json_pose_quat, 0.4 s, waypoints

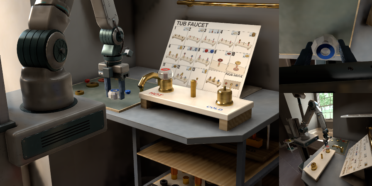R 416 101 45, 0 0 -100, 13 -99 0, 53. Base. Camera -558 -961 496, 69 66 -30, 68 -73 -4
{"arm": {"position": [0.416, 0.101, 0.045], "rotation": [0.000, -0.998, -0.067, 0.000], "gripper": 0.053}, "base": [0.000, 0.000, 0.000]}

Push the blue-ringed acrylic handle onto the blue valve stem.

{"arm": {"position": [0.457, -0.019, 0.145], "rotation": [0.000, -0.999, -0.041, -0.001], "gripper": 0.043}}
